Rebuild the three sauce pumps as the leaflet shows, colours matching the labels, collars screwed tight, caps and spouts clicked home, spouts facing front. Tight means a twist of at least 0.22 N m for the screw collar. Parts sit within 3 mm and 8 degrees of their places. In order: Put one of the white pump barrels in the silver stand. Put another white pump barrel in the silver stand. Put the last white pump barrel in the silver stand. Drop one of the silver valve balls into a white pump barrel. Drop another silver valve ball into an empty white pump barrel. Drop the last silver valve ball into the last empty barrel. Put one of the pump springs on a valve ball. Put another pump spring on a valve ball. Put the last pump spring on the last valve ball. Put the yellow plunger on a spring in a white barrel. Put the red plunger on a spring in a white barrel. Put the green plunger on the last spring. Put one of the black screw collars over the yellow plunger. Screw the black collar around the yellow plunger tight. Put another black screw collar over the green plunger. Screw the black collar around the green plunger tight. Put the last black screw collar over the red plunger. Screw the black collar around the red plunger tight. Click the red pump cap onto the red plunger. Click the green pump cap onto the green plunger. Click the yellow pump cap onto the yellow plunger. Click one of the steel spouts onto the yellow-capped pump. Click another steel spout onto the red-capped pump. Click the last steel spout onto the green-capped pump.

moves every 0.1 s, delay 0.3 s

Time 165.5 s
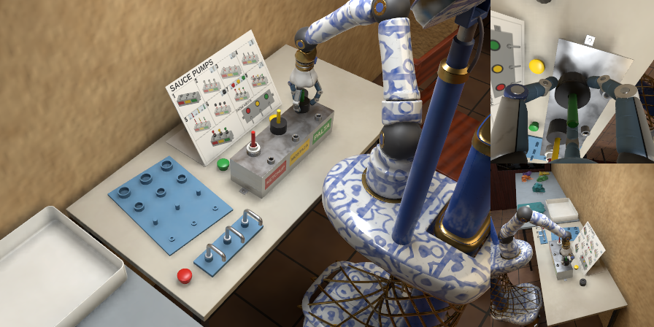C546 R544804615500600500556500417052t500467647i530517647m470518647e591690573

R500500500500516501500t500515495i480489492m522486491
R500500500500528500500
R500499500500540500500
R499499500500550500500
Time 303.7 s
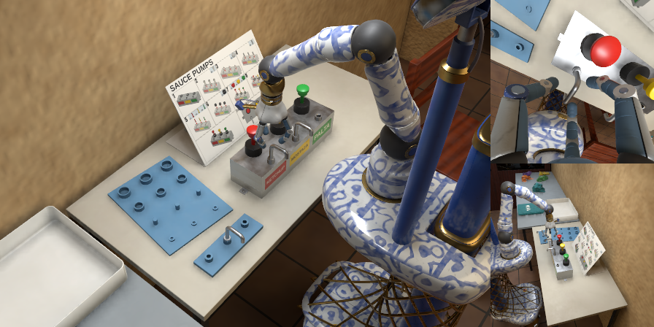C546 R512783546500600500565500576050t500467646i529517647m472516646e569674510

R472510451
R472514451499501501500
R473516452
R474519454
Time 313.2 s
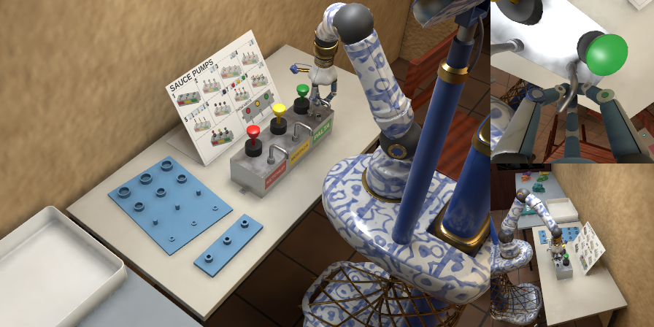C546 R557792604501600500565500576005t500489647i509505647m491506647e561680539

R507496499501500497500
R508498498501500497500e497500495
R509500498501500497500i500500499
R507501499501500497500
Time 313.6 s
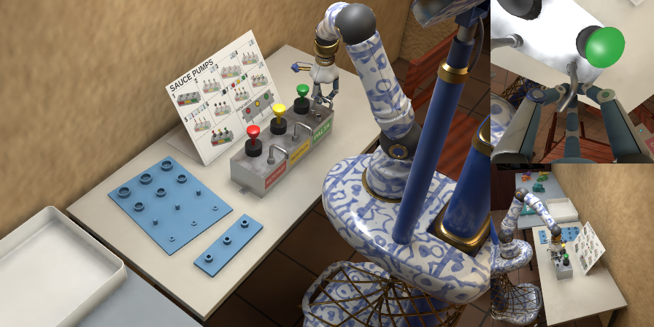C546 R559790603504600502564496576006t500489647i509505647m491506647e562679537

R505501499
R504501499500500498500t500501499
R502501500
Rm500499499
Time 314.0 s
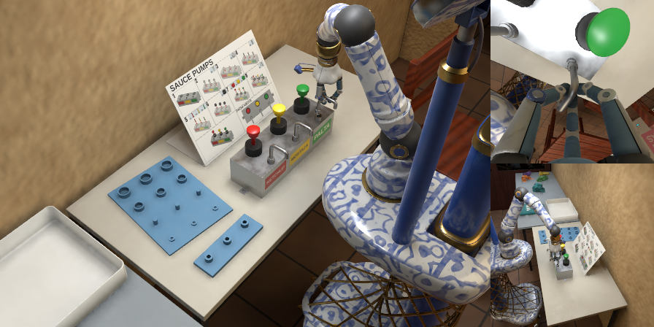C546 R562790603507600503564493576006t500489647i509506646m491506647e561679536

R500500500
Ri500500501
Rm500499500
R500500500
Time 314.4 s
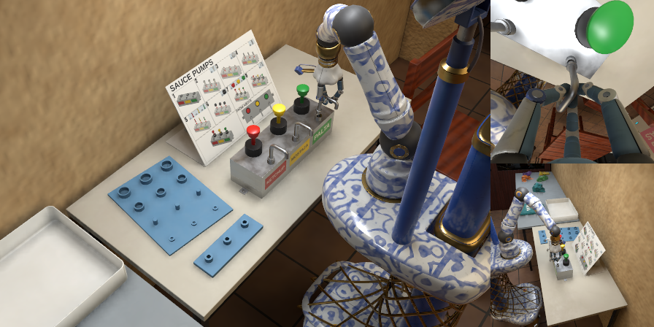C546 R563790603509600503564492576005t500490646i509506646m491505646e561679536

hold
hold
hold
R500501501m501500500
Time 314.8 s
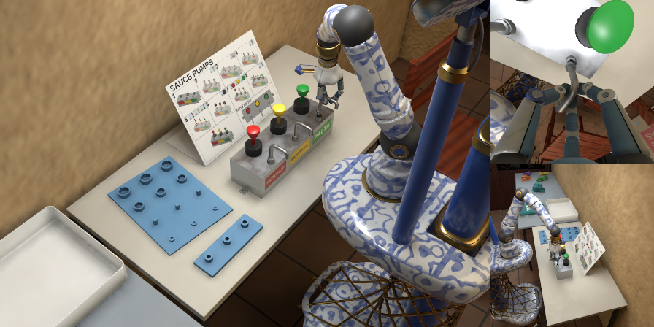C546 R563791603509600503564492576005t500490646i509506647m491505646e561679536

R500502501
R500502501t500500501
R500502500
R500502500
R500503500
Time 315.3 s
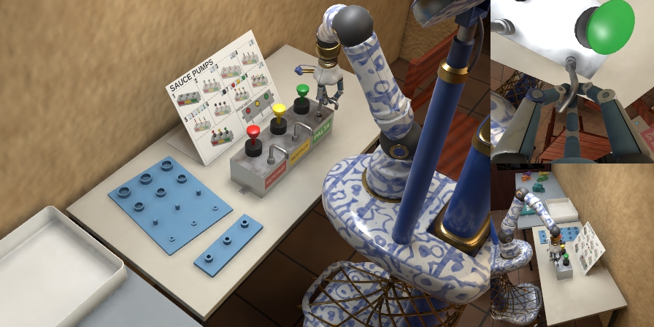C546 R563791603509600503564492576005t500490646i509506647m491505646e560680536

R500503500t500501499
R500503500501500499500m499500500
R499503499502500498500
R498503498502500497500
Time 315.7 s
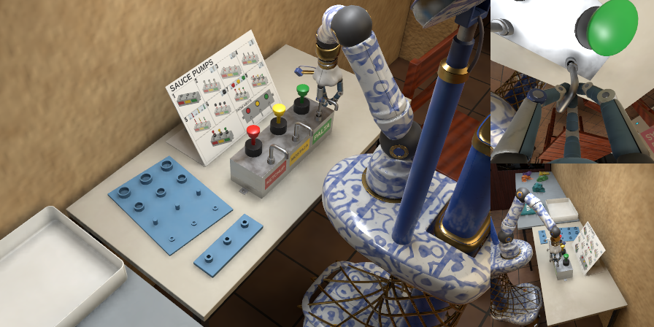C546 R563792603509600503564492576005t500489647i509506647m491505646e560680537

R497503498502500497500
R497503499503500497500
R498503499503500497500
R499503498502500497500
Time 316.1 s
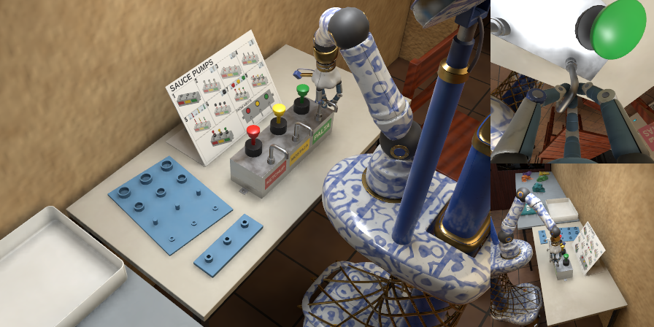C546 R562794603512599505564488576006t500490647i509506647m490506647e557681535

R499503499
R499502499501500499500
Rm501500500
hold
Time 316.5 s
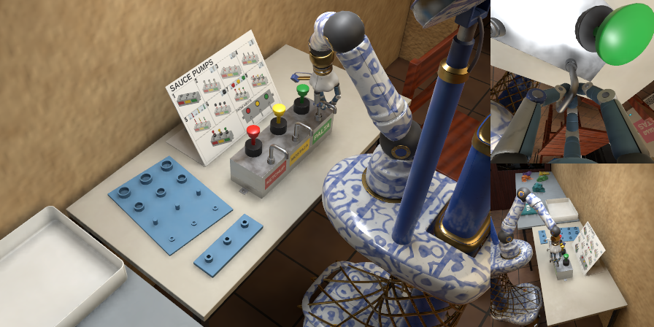C546 R562795602516598509563483576006t500490647i509506647m490506647e555682534

R500500500
hold
hold
hold
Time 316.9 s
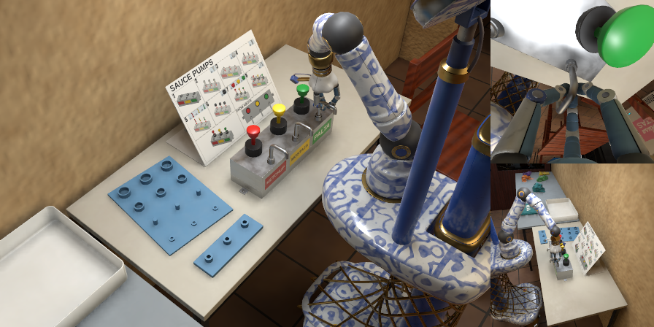C546 R562795602516598509563482575005t500490647i509506647m491506647e555682533

R500501501t500494500i504502500m495502500
R501502501t500489500i509505500m491505500
Rm491505500
Ri506503500
R500500500
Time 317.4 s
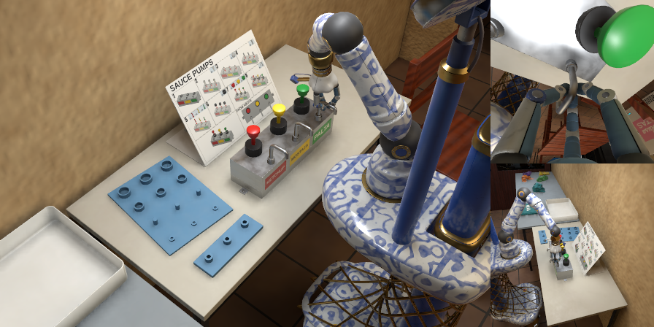C546 R562796602516598509563482575009t500487647i511507647m489506646e554683534

hold
R499501501499500501500
R498502502498500503500
R497505503497499505500
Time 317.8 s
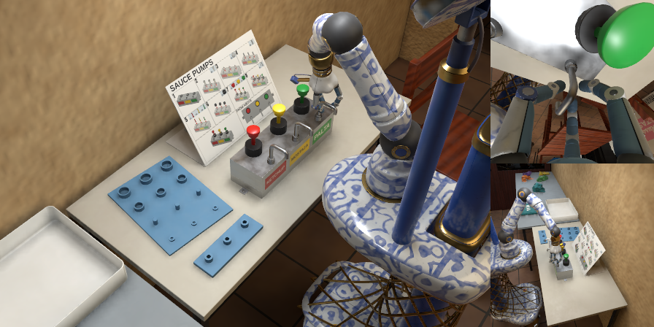C546 R562796602516598509563482575026t500479647i518510647m482511646e554683534

R496508503496498507500
R494510504496498508500
R494510504496499508500
R494510503497499507500
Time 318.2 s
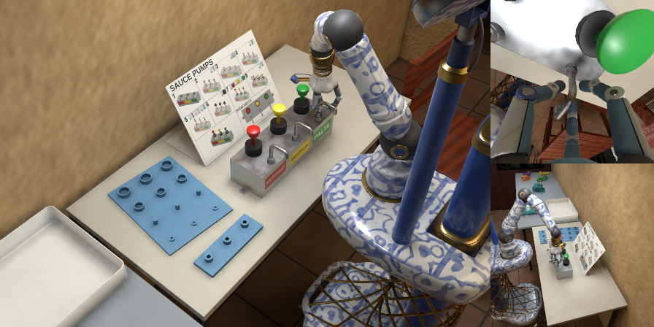C546 R560798603510599505563490577026t500479647i518510647m482511647e556683538

R496508501498499505500
R498506500
R499503500499500501500
R499502500
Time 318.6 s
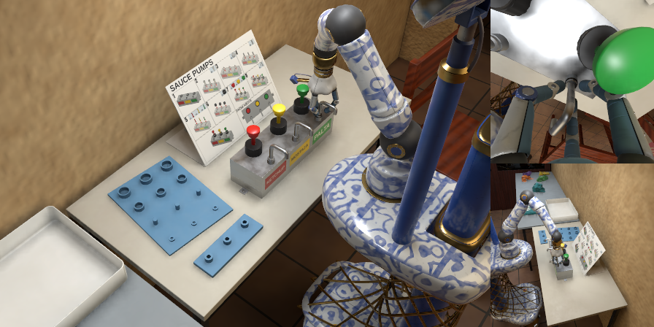C546 R558803604501600501562499578026t500479647i518510647m482511647e558684544

hold
hold
hold
hold
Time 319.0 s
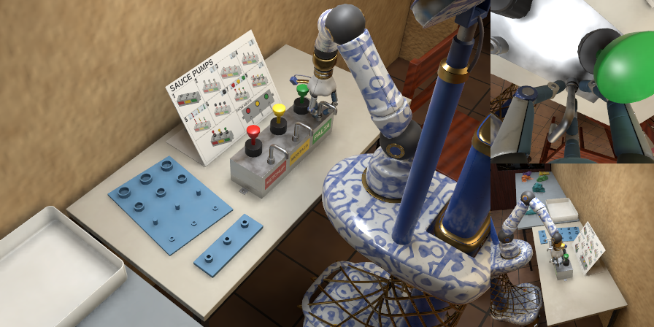C546 R557804604500600500562500578026t500479647i518510647m482511647e558684546

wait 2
R501499499t500505500i495497500m504498500
hold
Rt500505500i495497500m504498500
Rt500505500i495497500m504497500
Rt500505500i495497500m504497500
Rt500505500i495497500m504497500
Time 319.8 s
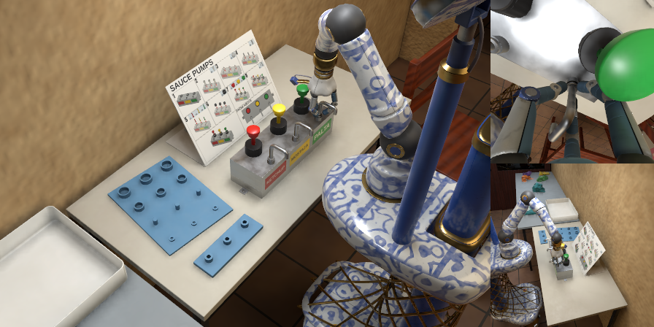C546 R558803604500600500562500578017t500484647i514508647m485509647e558684545

Rt500505500i494497499m505497500
Rt500504498i494497497m505498498
Rt500511493i484491489m515492490
R501501500t500518488i476486481m523487482
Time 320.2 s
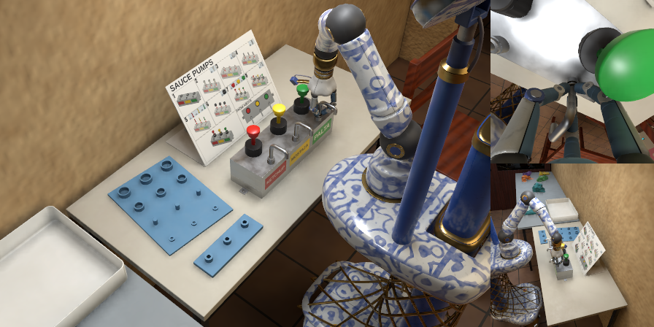C546 R558803604500600500562500578009t500488647i510506648m488507647e558684545

R501505500t500515491i479488485m519489486
R501510499t500514492i480489486m517490488
R501513499t500516491i478488484m519489487
R501516499t500518490i476486483m522487485
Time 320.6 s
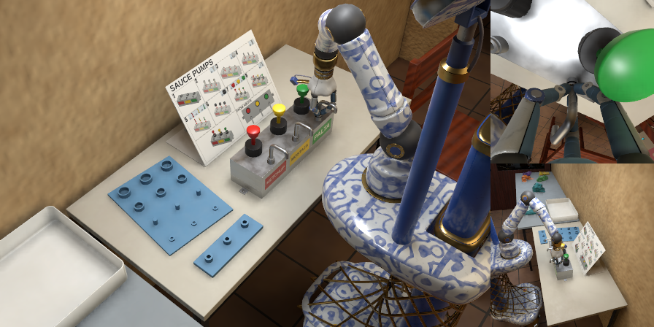C546 R558804604500600500562500578006t500489646i509505647m490506646e558684546

R501516499t500521488i474486481m524487483
hold
hold
R500509498
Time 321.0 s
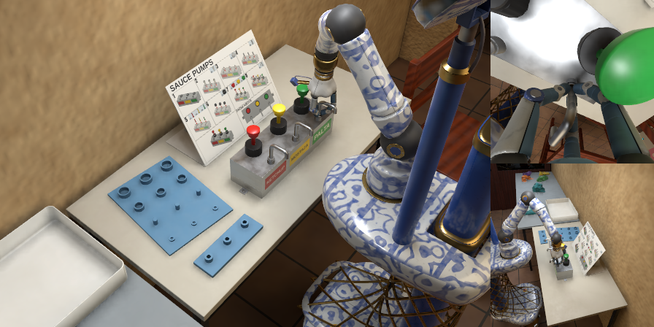C546 R558805604499600501562500578006t500488646i510505645m490505644e558684546

R500502498
R501499499
R501497499
R501496500t500519488i473484480m524486482
hold
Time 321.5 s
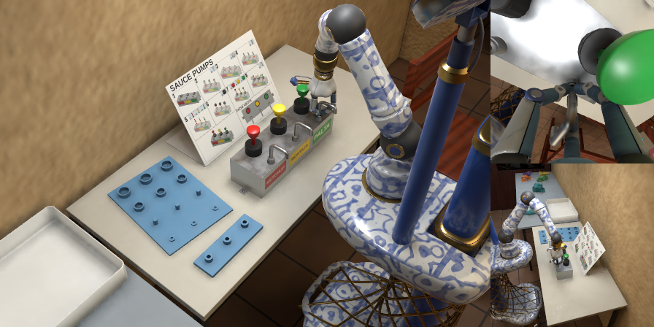C546 R557804604499600500562500578006t500489646i510506646m490506645e558684546

hold
R501498499t500515491i480489486m519489487
R501499499500499500500t500505497i493496496m507496496
Rt500499500i501500500m499500500
Rt500499500i501501500m499501500
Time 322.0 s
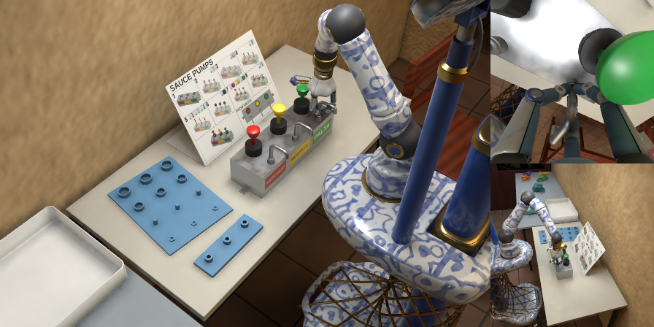C546 R557804604500600500562500578006t500489646i509505646m490506645e558684546

R501499500t500499500i501501500m498501500
R501498500t500498499i501501499
R501495500t500494500i505503499m495503500
R500491500t500487500i511507499m490506501
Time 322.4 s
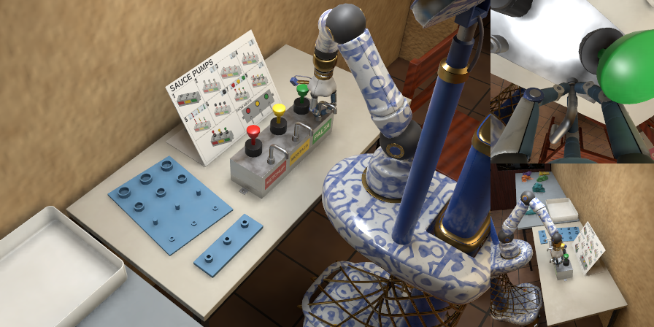C546 R558804604500600500562500579011t500487646i512506647m488507646e558684546

R501482502500502500500t500484501i514509500m485508501
R502472504501504499500t500483501i516509501m483510501
R503460502t500483500i516509501m483510500
R502452498t500487500i512507500m488507500
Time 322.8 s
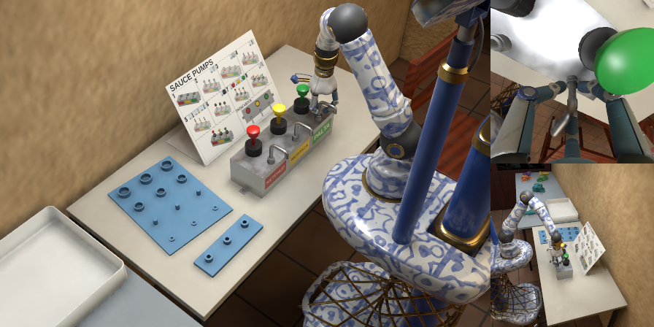C546 R558800604500600500562500578032t500475646i520512646m480512646e560682544

R503449494
R504451493
R504461493
R503472495
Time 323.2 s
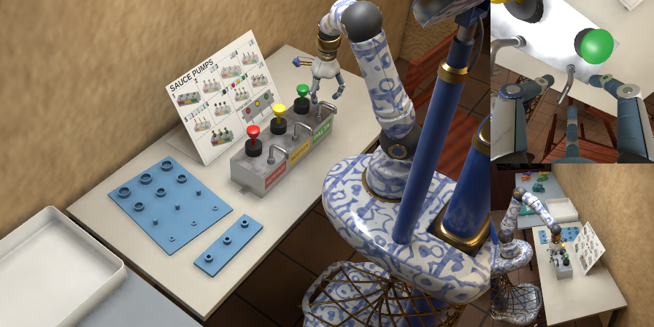C546 R559781604500600501564499577068t500458647i536521647m464521647e569675535

R501486498
R500495499
hold
hold
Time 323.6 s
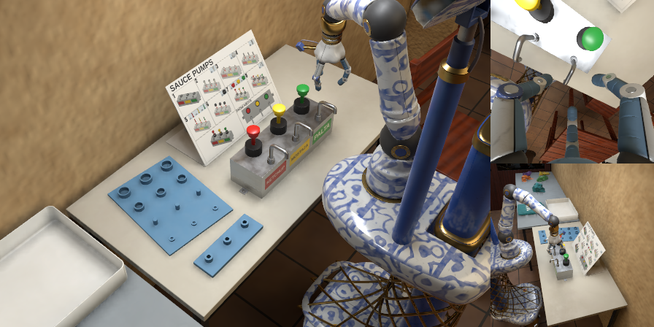C546 R560769602500600501564499577070t500457647i537521646m463522647e578672529

hold
hold
hold
hold
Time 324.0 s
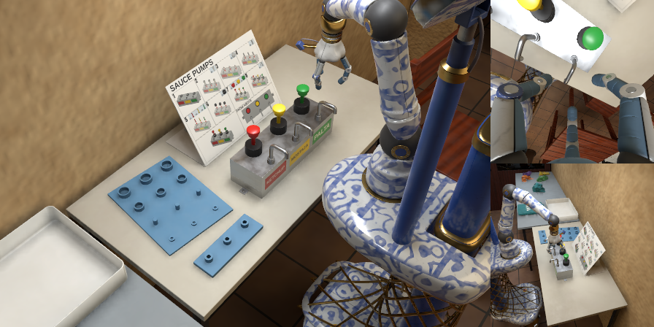C546 R560769602500600501564499577070t500457647i537521646m463522647e578672529

hold
hold
hold
hold
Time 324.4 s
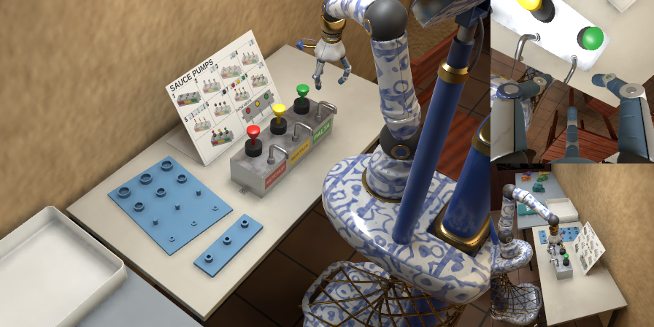C546 R560769602500600501564499577070t500457647i537521646m463522647e577672529

done
